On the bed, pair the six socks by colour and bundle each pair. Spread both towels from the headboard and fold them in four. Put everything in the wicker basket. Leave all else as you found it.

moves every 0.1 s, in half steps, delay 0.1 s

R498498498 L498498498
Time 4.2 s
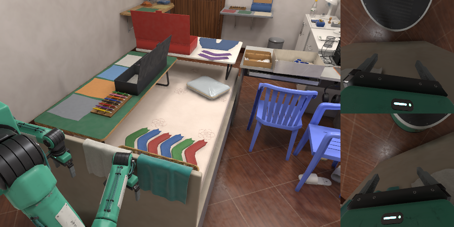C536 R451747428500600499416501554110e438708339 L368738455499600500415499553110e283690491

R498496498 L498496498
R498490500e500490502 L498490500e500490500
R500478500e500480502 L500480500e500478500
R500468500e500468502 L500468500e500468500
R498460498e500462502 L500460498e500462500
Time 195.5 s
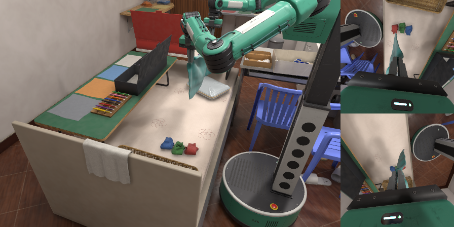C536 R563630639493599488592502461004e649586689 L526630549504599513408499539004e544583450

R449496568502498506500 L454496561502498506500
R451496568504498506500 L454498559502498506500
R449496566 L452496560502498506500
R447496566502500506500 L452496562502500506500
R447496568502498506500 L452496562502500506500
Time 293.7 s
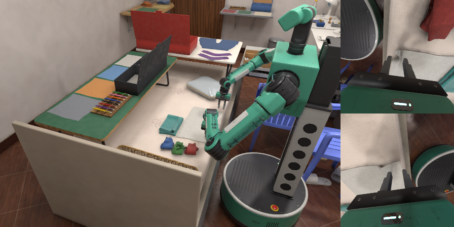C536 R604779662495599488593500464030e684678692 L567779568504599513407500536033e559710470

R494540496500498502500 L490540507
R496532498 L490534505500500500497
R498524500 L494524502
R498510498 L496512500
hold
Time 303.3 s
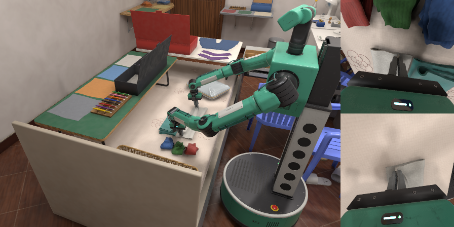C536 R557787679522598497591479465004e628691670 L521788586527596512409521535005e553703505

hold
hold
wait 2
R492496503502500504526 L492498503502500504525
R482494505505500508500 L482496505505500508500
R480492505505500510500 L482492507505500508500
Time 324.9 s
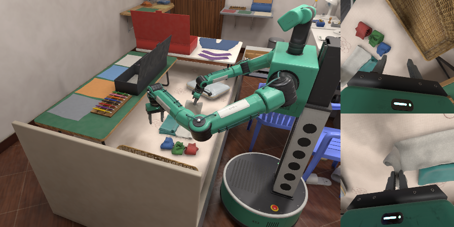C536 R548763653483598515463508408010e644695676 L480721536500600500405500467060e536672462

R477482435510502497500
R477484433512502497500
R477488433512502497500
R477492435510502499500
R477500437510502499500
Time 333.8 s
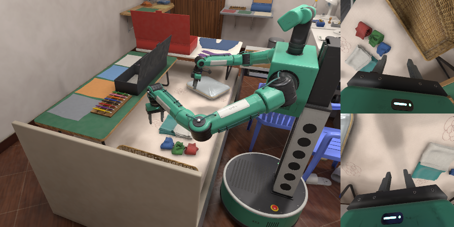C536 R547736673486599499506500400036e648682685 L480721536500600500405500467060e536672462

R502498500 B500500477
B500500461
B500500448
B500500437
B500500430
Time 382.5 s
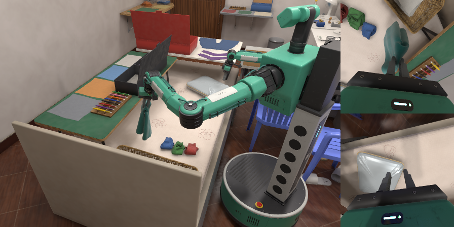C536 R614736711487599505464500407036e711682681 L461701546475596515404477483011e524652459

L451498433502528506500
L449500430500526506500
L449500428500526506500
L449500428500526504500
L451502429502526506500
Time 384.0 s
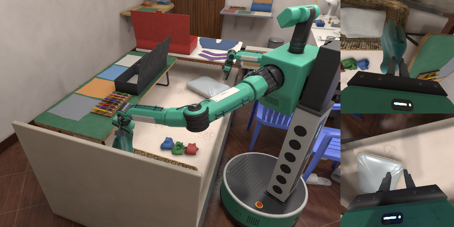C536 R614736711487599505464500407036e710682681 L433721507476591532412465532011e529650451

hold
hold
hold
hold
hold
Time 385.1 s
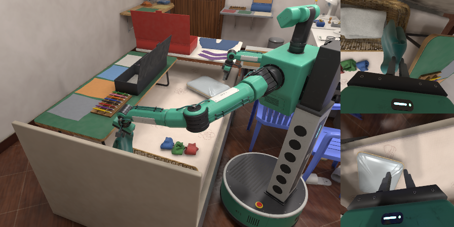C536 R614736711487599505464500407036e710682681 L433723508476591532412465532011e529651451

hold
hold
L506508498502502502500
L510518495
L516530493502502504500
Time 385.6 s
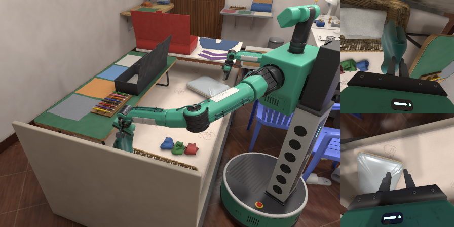C536 R614736711487599505464500407036e710682681 L434724507475591533412465532011e529651451

L520534493
L527534488500502504500
L533532486498502504500
L537530485498502506500
L537530485
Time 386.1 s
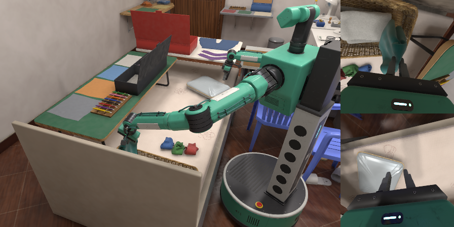C536 R614736711487599505464500407036e710682681 L439734505473590533414462533011e531649447

L537530485500502504500
L537530485498502504500
L537530485498502504500
L535530485498502504500
L529524488500502504500
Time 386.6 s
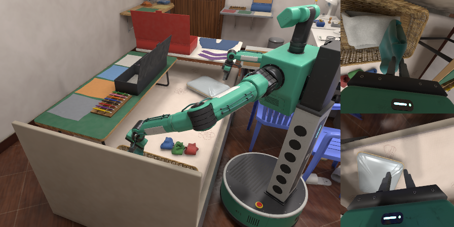C536 R614736711487599505464500407036e710682681 L448741501470590533415460535011e533644444

L521516490
L512506493498500502500
hold
hold
hold
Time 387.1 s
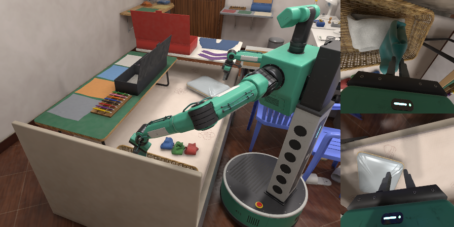C536 R614736711487599505464500407036e710682681 L452746499469590532416458535011e534642443

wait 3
L510506497
L520514493
L529526488498502500500
L533532486496502500500
L535538485496502500500
L537540483496502500500
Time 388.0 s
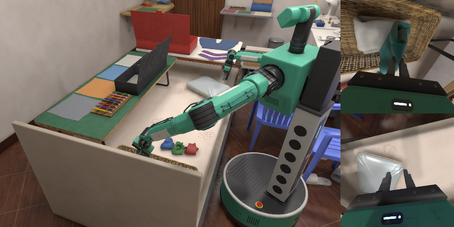C536 R614736711487599505464500407036e710682681 L457751497469590531416459536011e534642442

L537538483496502498500
L537538483496502498500
L537538483496502498500
L537540483496500498500
L535540481496500498500
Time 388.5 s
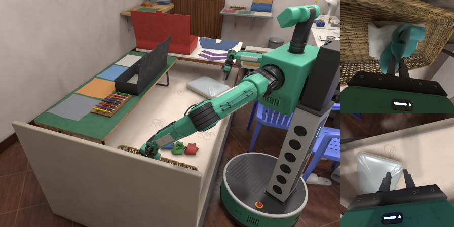C536 R614736711487599505464500407036e710682681 L466762493471591528416461539011e534643442

L535540481496502498500
L533542484496502498500
L529544488498502496500
L521538490498500496500
L516526493
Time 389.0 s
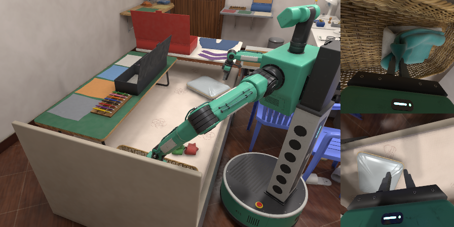C536 R614736711487599505464500407036e710682681 L474774489473593526416464540011e534648443

L510512497
hold
hold
L514492493496498496529
L527486488492496495500
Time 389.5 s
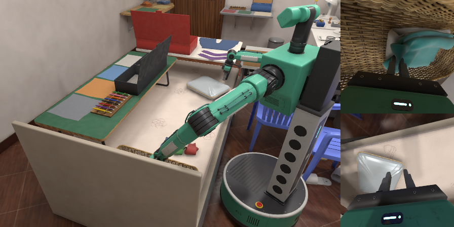C536 R614736711487599505464500407036e710682681 L476777488474593525415465540011e534650443

L533476486489496493500
L531472488489496491500
L525464490489496491500
L522460494491496491500
L516456497491496491500
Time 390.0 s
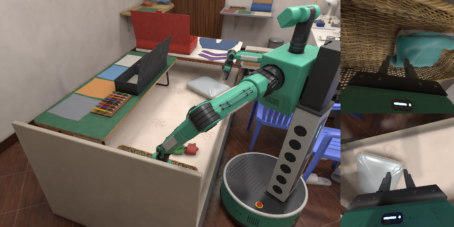C536 R614736711487599505464500407036e710682681 L483772485479597516412475540040e535643442

L512456497491496491500
L506456502493496492500
L504456502495496492500
L502456506496496494500e507486491
L502454506496496494500
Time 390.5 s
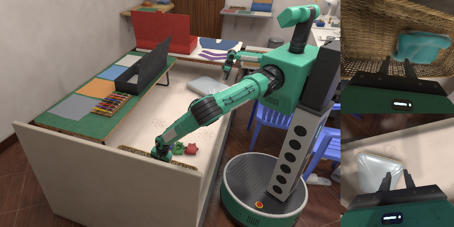C536 R614736711487599505464500407036e710682681 L485761485486599509409484538040e536635440

L501454508496496494500
L502458506495496492500
L500472504
L500488502
hold
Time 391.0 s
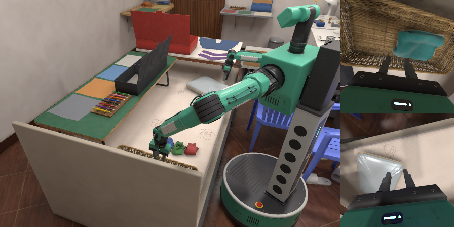C536 R614736711487599505464500407036e710682681 L485751487491599505407490535040e538631439

hold
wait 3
L502500500
hold
hold
hold
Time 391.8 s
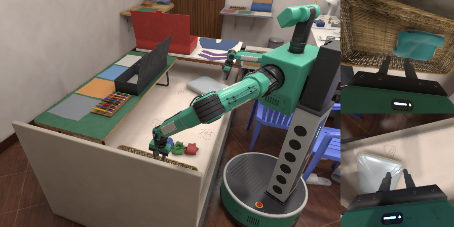C536 R614736711487599505464500407036e710682681 L485751487491599505407490535040e538631439

L503492512500492500540
L506484526500484498540
L507478542500474498540
L508476554500468496540
L508476560502464496522
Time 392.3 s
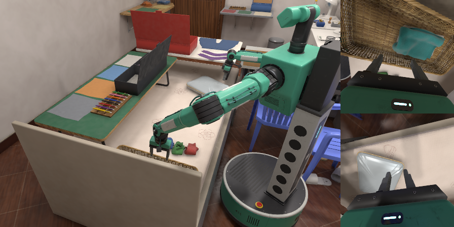C536 R614736711487599505464500407036e710682681 L486749493492600504403491522090e537632439

L508478560502464496500
L510484559502464496500
L510488559502462496500
L510494559502462498500
L510498557502464498500
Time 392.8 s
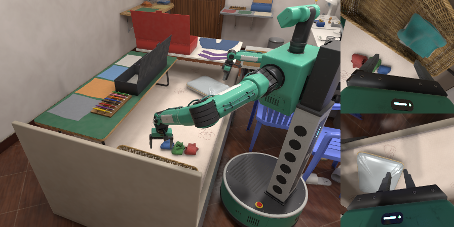C536 R614736711487599505464500407036e710682681 L487745508494600503401495488102e535639442

L510502557502464500500
L510504559502464500500
L512508559502464498500
L510508557504464498500
L510512557504464500500
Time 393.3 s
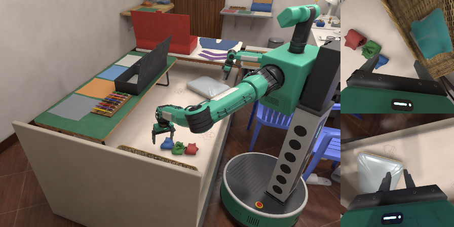C536 R614736711487599505464500407036e710682681 L489747524495600503410496457102e531650447

L510512557502462500500
L512514557502462500500
L512516555502464500500
L512520553504464500500
L510520551504464500500
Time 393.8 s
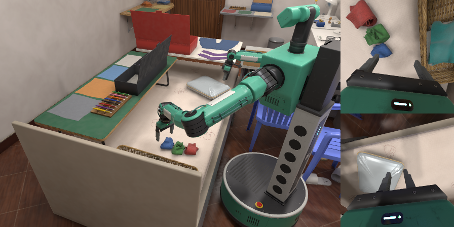C536 R614736711487599505464500407036e710682681 L492751538494600503429498429102e528662455

L512522549502464500500
L512526549502464498500
L511536547502462500500
L511544543500462500500
L511556541500464500500
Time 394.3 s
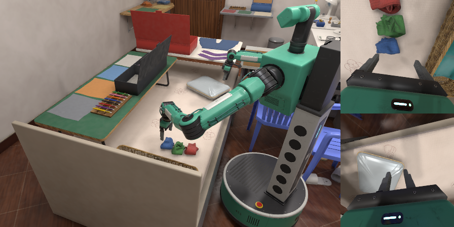C536 R614736711487599505464500407036e710682681 L494759551494600503457500410102e526673465

L511560541500466500500
L510554533500472502500
L508538524500478502500
L505520510
L502504504502496500500
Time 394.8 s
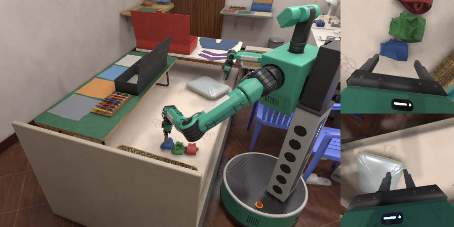C536 R614736711487599505464500407036e710682681 L496772560493600500481499402102e528686476

hold
hold
L500510498
L500522498500498500500
L502536498500496500500
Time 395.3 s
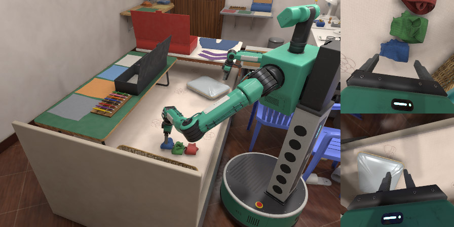C536 R614736711487599505464500407036e711682681 L496774560493600501482500402102e528687477

L502546498500494500500
L502552496500494500500
L500550496500494502500
L502540498500496502500
L502530498e503512514
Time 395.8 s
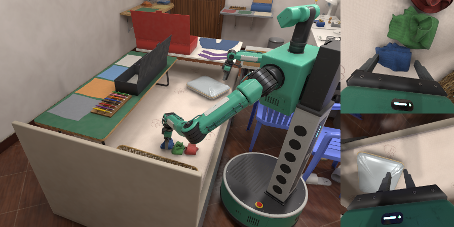C536 R614736711487599505464500407036e711682681 L496785559493600501486500401102e531692480

L500514498500498500500
L500502500
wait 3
L502500500
hold
hold
L500500498
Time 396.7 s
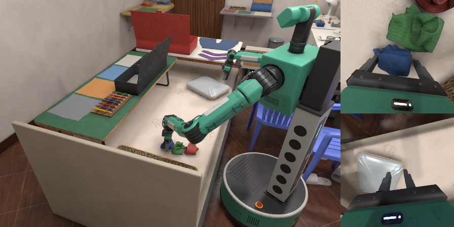C536 R614736711487599505464500407036e711682681 L496789559493600501488500401102e531694481

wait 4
L502502500
hold
L500500498
L500500498
hold
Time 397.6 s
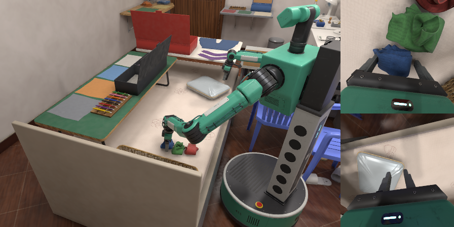C536 R614736711487599505464500407036e710682681 L496790559493600501488500401102e531694481

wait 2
L500500498500500500497
hold
L500500498498500500497
hold
L502500498500500502497
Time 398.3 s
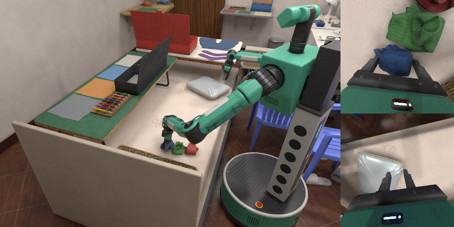C536 R614736711487599505464500407036e711682681 L496790559493600501488500401097e531694481

hold
L500500498498500500497
hold
L500500498498500500497
hold
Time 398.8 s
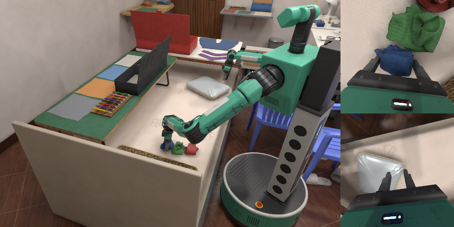C536 R614736711487599505464500407036e711682681 L496790559493600501488500401091e531694481

L502500496500500500497
hold
L500502498500500500497
hold
L502500498498500500497
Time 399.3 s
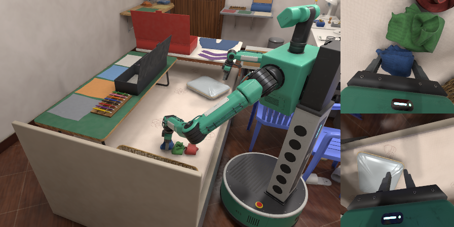C536 R614736711487599505464500407036e710682681 L496790559493600502488501401083e531694481

L502500498
L500502498498500500497
hold
L500500498500500500497
hold
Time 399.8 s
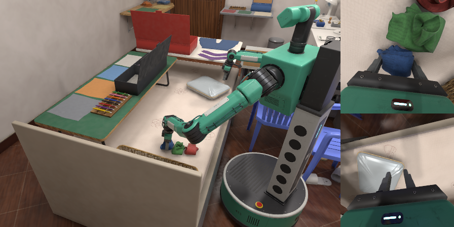C536 R614736711487599505464500407036e710682681 L496790559493600501488500401078e531694481

L502502496498500500497
hold
L500500498498500500497
hold
L500502498500500500497
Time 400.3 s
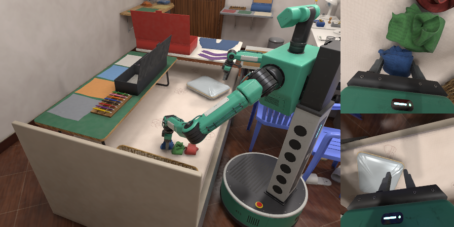C536 R614736711487599505464500407036e710682681 L496790559493600501488500401070e531694481

hold
L502500496498500502497
hold
L500502498498500500497
L500502498
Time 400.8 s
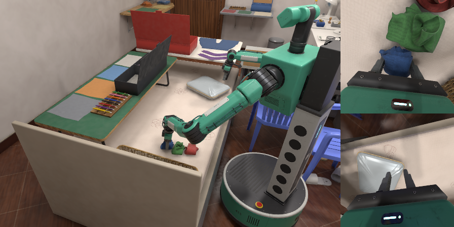C536 R614736711487599505464500407036e710682681 L496790559493600501487500401065e531694481

L502502498500500500497
hold
L500500496498500500497
hold
L500502498498500500497
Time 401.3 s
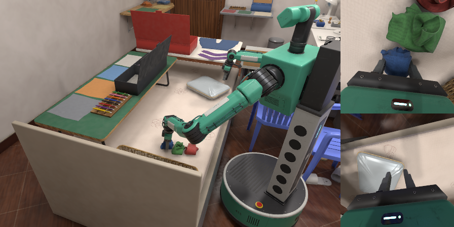C536 R614736711487599505464500407036e710682681 L496790559493600501487500401057e531694481

hold
L502502498500500500497
hold
L500500496500498500497
hold
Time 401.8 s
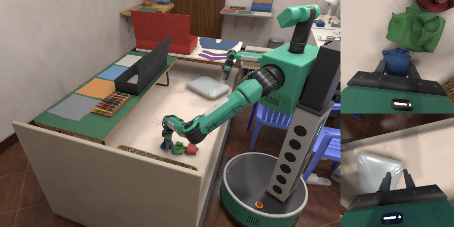C536 R614736711487599505464500407036e710682681 L496790560493600501488501401052e531694481

L502502498498500500497
hold
L502500498498500500497
hold
L500502498500500500497
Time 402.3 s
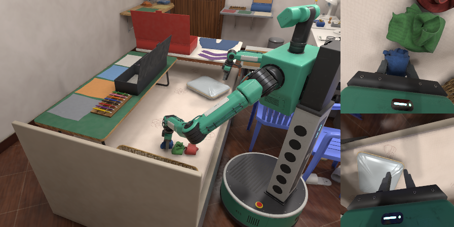C536 R614736711487599505464500407036e710682681 L496790559493600501488500401045e531694481

L500502498
L500500498500500500497
hold
L500502498498500500497
hold
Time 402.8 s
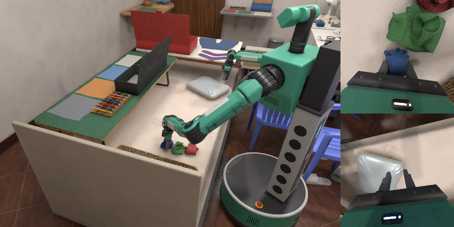C536 R614736711487599505464500407036e710682681 L496790560493600501488501401040e531694481

L502500496500500500497
L500500496
L500502496498500500497
hold
L500502498500500500497
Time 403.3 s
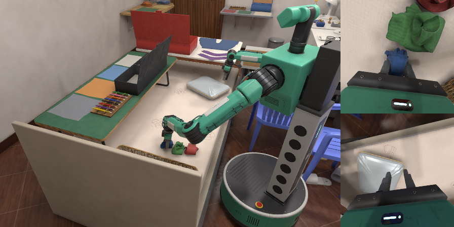C536 R614736711487599505464500407036e710682681 L496790559493600501488500401034e531694481

hold
L498500498500500500497
hold
L498502498498500500497
hold
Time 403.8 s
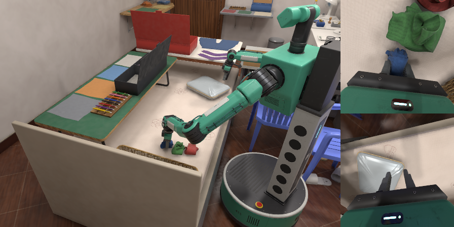C536 R614736711487599505464500407036e710682681 L496790559493600501488501401030e531694481

L500500498498500502497
hold
L498500496500500500500
hold
L498502498
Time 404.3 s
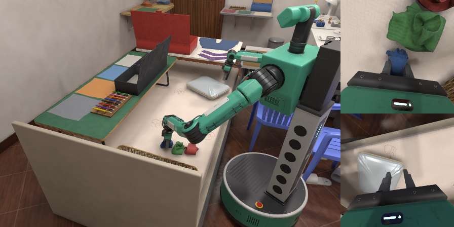C536 R614736711487599505464500407036e710682681 L495790560493600501488500401028e531694482

hold
L498500498
L498500498500500500497
L498500498
L498500498
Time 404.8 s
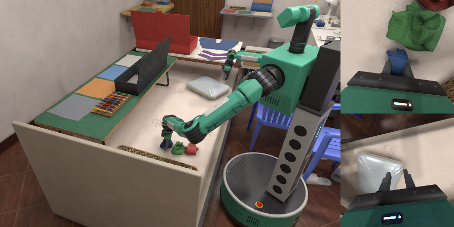C536 R614736711487599505464500407036e710682681 L495790559493600501488500401027e531694482

hold
L498500498
hold
L498500498
hold
hold
L498500498
hold
L496500500
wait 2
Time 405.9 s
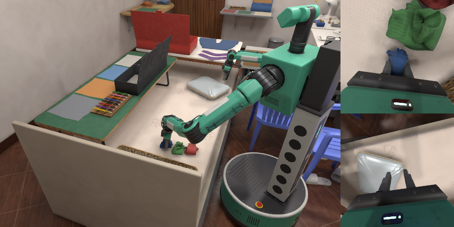C536 R614736711487599505464500407036e710682681 L494790559494600501488500401026e531694482

hold
hold
L498500498
hold
hold
L498500500
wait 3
L498480498
L498456496
L499430492500500500497
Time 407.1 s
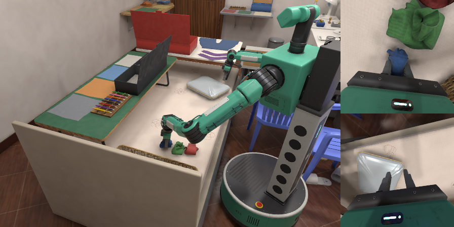C536 R614736711487599505464500407036e710682681 L494787559493600501488500401026e531694482

L501416488498502498500
L500412478498504498500
L502416468498504498500
L500420450498504498500
L501424434496506498500
